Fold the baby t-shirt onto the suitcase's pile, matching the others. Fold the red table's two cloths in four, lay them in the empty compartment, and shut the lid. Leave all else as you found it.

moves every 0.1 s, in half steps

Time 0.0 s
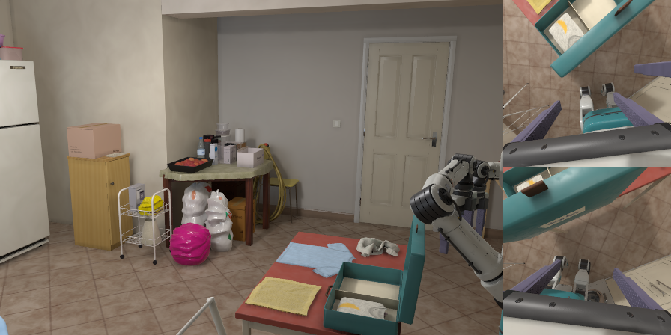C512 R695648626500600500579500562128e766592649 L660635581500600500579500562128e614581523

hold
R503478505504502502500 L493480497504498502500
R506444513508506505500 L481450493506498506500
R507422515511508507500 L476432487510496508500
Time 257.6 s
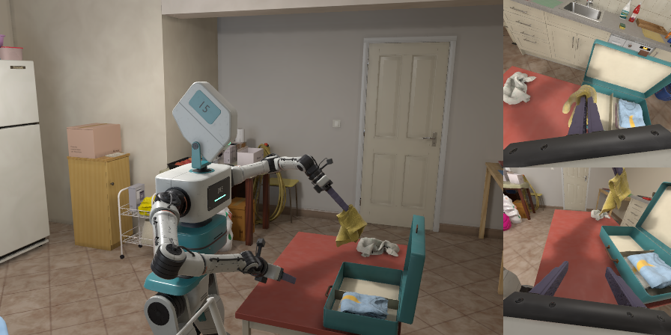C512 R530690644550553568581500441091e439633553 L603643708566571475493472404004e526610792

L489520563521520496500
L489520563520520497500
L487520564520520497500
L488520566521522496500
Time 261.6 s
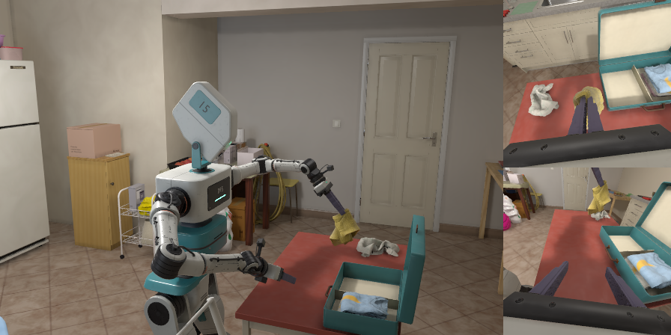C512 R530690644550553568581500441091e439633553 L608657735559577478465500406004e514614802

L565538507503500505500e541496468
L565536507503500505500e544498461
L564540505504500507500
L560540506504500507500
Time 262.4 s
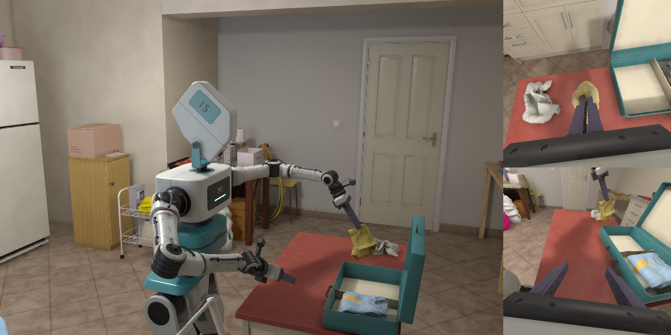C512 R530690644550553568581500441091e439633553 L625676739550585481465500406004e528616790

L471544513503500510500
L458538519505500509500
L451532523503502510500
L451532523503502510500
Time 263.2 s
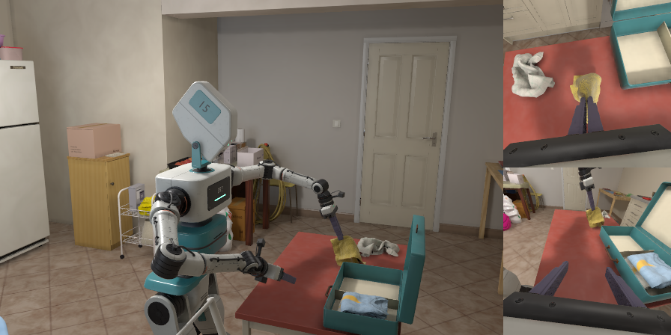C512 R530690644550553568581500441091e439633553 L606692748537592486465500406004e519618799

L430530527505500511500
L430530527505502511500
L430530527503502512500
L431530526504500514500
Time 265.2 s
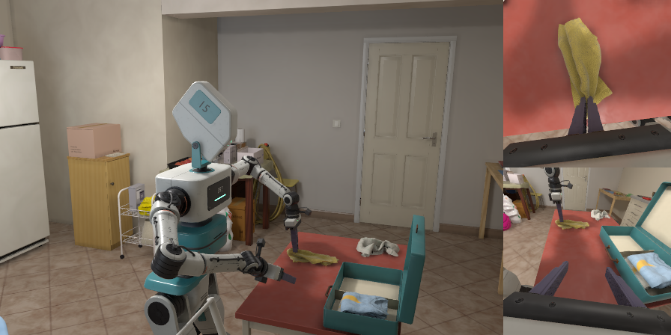C512 R530690644550553568581500441091e439633553 L556715767510599496465500406004e496616812

hold
L500500500500502500536
L500496500
L501490502499500498540
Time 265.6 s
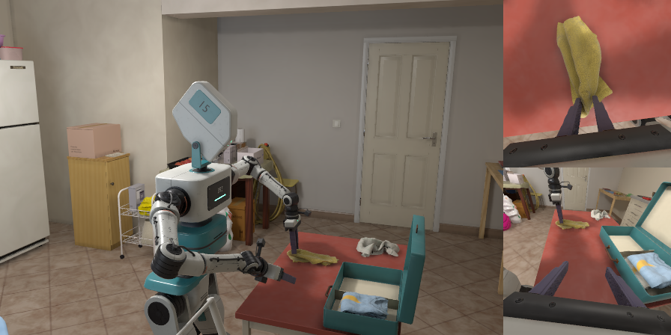C512 R530690644550553568581500441091e439633553 L555716767510599496464500407038e496616812

L508464498498500492522
L515436493496500486523
L516424492494500483500
L519424493492500484506
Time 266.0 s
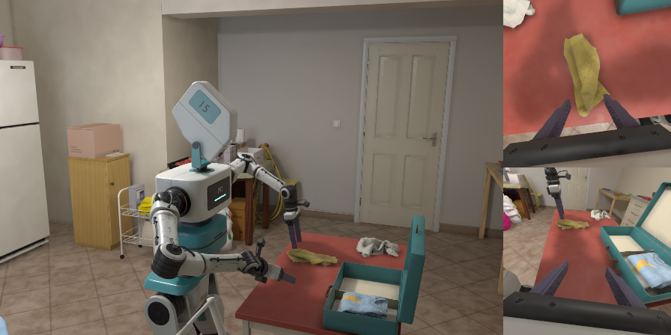C512 R530690644550553568581500441091e439633553 L558704766519598493464501407080e489613814

L529432490492500484500
L540438485493500481507
L543442483493500481500
L543440486493500481507
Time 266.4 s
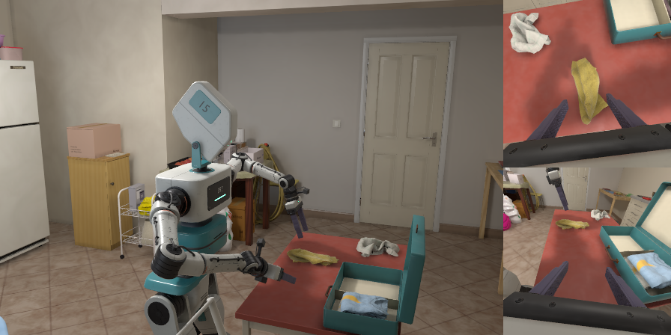C512 R530690644550553568581500441091e439633553 L566690763532594488464500407093e485612816

L542440484492500479500
L537444484493500481500e492508502
L524466490495500489500
hold
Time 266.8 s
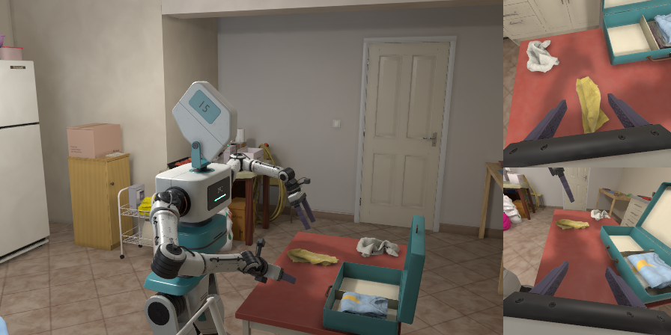C512 R530690644550553568581500441091e439633553 L573678760544588484464501407100e483613816

hold
hold
L500500500
hold
R492500495497502502495 L492500479500508500493
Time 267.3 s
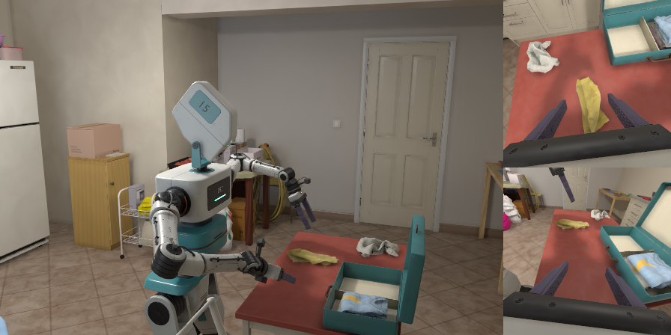C512 R530690644550553568580500441091e439633553 L573678760544588483464500407100e483613816

R479500485491504508500 L479500443501522502500
R470498478488506512490 L471500417502530503487
R467500476487506513500 L468500409504534502500
R468500475485506514495 L466500410503534501481
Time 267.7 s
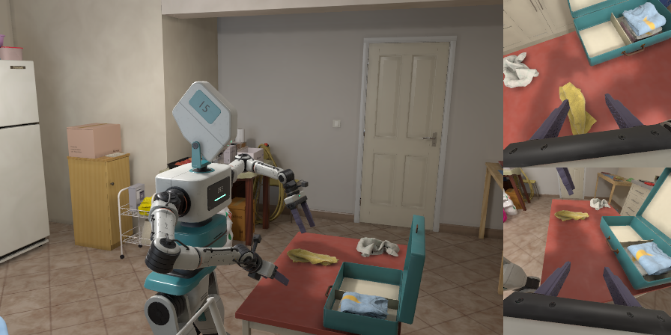C512 R523690639548563560578501437075e435628552 L567678742538589476443502418081e490613814

R468500475485508514500 L466500410501534502500
R469500477487508513495 L466502410502534503494
R467500476487506513500 L466502410502534503500
R467498476487506513495 L467500412502534503493
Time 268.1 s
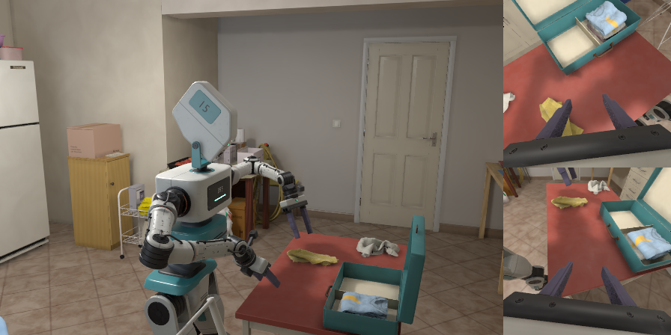C512 R517690634545573552574501433071e431625551 L560679725530590469426502433075e502616810

R467498476487506513500 L466500413502534503500
R468498478487506513495 L466500410502534503494
R467500476485506514500 L466500410501534502500e570506450
R468500475485506514495 L466500413501534502494e568502442
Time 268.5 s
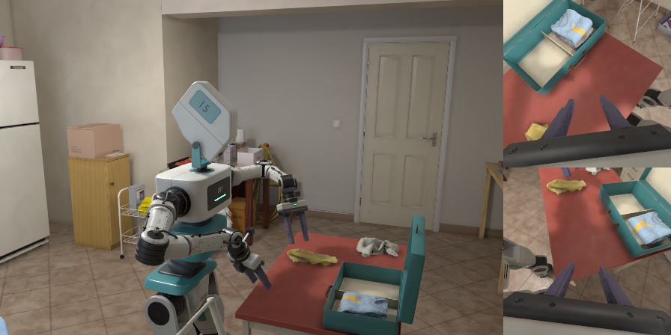C512 R508689628539583540570501429055e428622550 L552679703518592464410501457056e517618800

R467498476487506513500 L467498415501534502500e566504436
R467498476487508513495e495486499 L467500415502532503494
R467498476485508514500e498484497 L466500413502534503500
R474498481490504511500e501490502 L474500434501526502500
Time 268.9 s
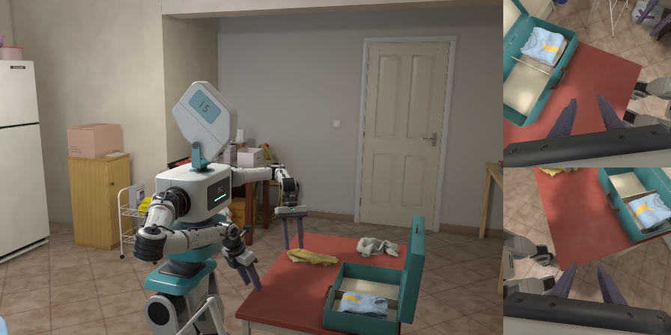C512 R501689623533590529566500425051e427619550 L544679684507593463402500482050e531619785

R488500491e498496501 L487500471500512500500
R497500499498500501500
L500500500
hold
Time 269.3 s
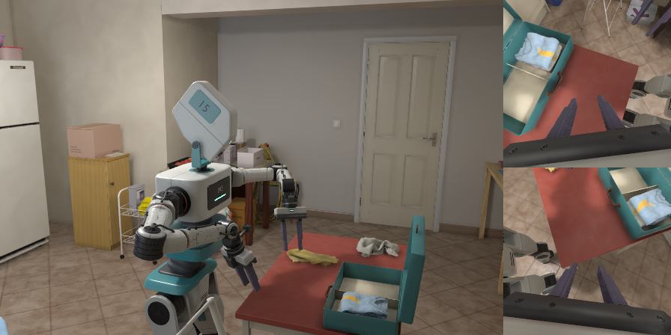C512 R500689622532591528566500425051e426619550 L543679682506593463401500484050e534619782

R500500500
B499500502
B499500506
B498500513
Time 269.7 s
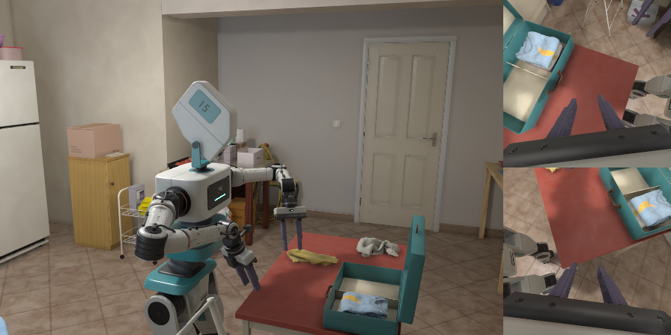C512 R501689623532591528566500425051e427619550 L543679683506593463401500483050e533619783

B497500521
L499500503 B495500528
L499500503 B494500534
B493500540
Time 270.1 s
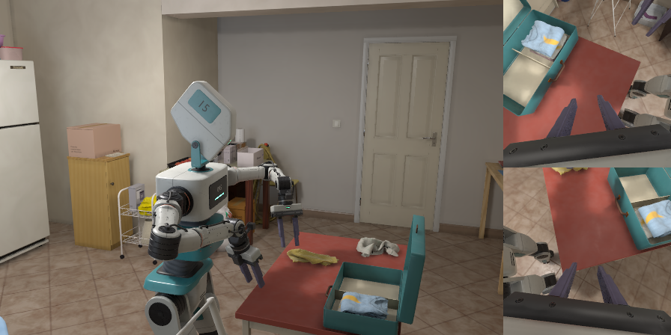C512 R505689630529591531573500432051e437619551 L541679694510593464403500474050e523619791

R501500502 B492499547
B491499553
B491500558
B490500562
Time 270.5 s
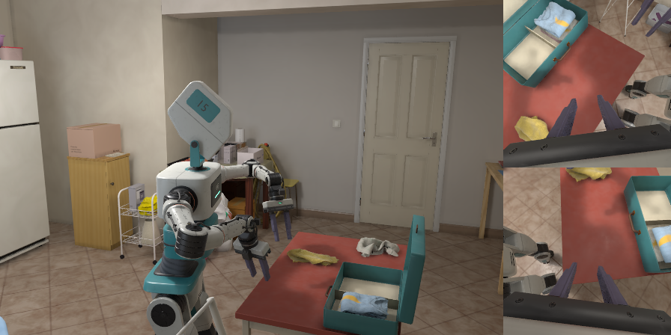C512 R510689644523591535584500445051e456619554 L535679713516593466409500458050e501619805

B489499567
L498500501 B488499571
B488499574
B487499577
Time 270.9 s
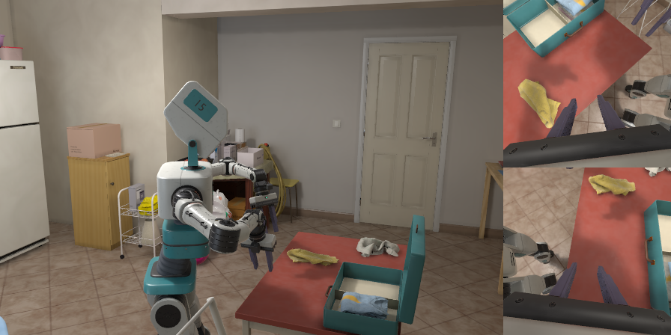C512 R512689663515591539594500465051e479619563 L521679736523593470421500439050e469619818

B487499579
B487499581
B486499582
B486499582
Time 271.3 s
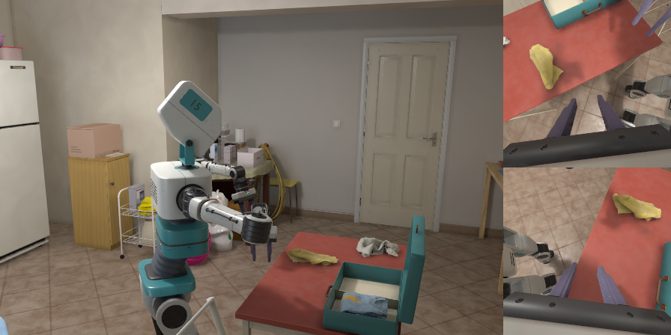C512 R510689685504591542599500490051e503619579 L501679758530593477439500421050e430619824

B486499582
R500500500 L500500500 B487499582
B487499580
B487499578
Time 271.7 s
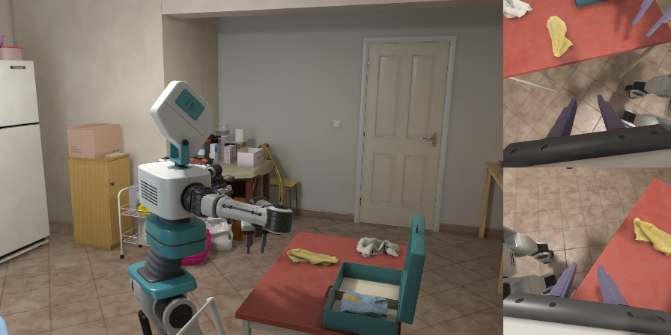C512 R503689706494591542599500515051e522619602 L475679774535593485460500408050e390619821

B488499575
B488499572
B489499568
B489500564
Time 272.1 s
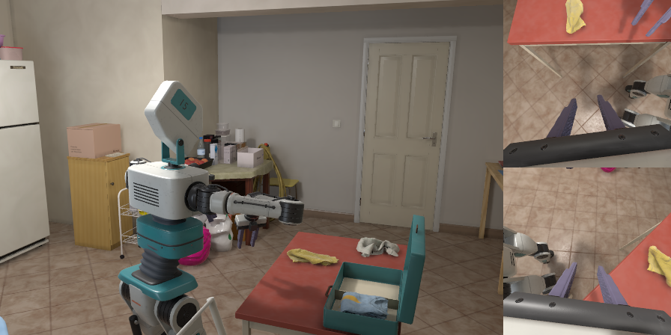C512 R493689721485591539593500536051e534619625 L451679782537593493481500402050e357619809

B490500559
B491500554
B492499549
B493499543
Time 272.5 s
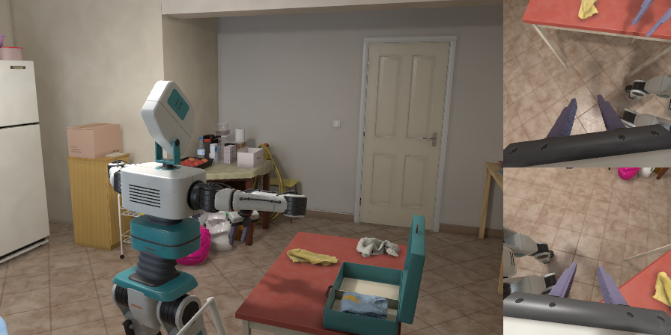C512 R483689731479591536586500551051e540619644 L432679785538593499497500400050e333619795

L502500499 B494500536
R502500499 B495500530
B496500523
B498500516
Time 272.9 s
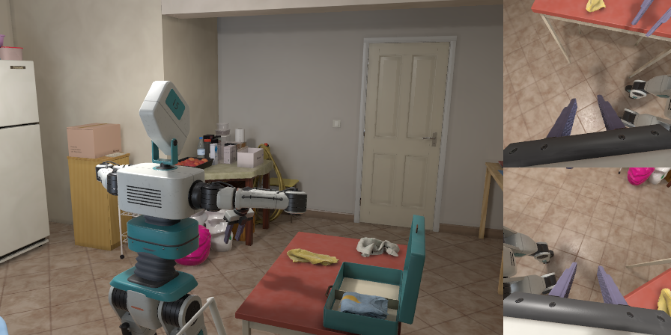C512 R477689736476591534581500558051e541619655 L422679784538593502506500400050e322619785

L503500501 B499500509
B501500503
B506500500
B514500500
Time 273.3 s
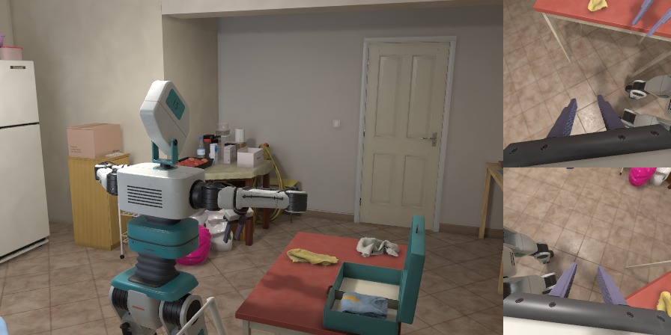C512 R477688738475591534581500559051e542619657 L421678786538593503507500400050e321619785

B523500500
B531500500
B538500500
B545500500
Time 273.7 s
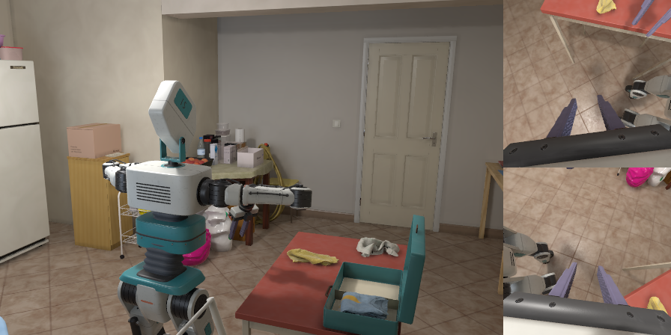C512 R484688751475591534581500559051e548619669 L428679799538593503507500400050e327619796

B551500500
B556500500
B561500500
B564500500
